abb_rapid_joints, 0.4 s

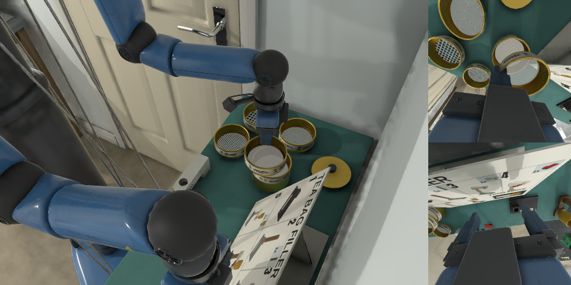R joints -8 17 98 0 -115 8, 523 -155 252, 0 0 -100, 0 -100 0, 94. L joints 6 1 96 0 -97 16, 441 255 127, 0 0 -100, 38 -92 0, 4. Torso joints 845. Base. Camera 664 -269 826, -37 51 -78, 86 50 -9
T_ROB_R: MoveAbsJ [-7.8,17.4,97.8,0.0,-115.1,7.8], vmax, fine, tool0;
T_ROB_R: g_MoveTo 94.0;
T_ROB_L: MoveAbsJ [6.4,0.9,96.3,0.2,-97.3,16.0], vmax, fine, tool0;
T_ROB_L: g_MoveTo 3.9;
Set_torso [845.0];
Set_base [0.0,0.0,0.0];

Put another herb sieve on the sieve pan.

T_ROB_R: MoveAbsJ [-7.7,17.3,97.9,0.0,-115.1,7.7], vmax, fine, tool0;
T_ROB_L: MoveAbsJ [9.7,2.4,92.1,0.0,-94.6,14.8], vmax, fine, tool0;
T_ROB_L: g_MoveTo 0.0;
Set_base [0.1,0.0,0.0];
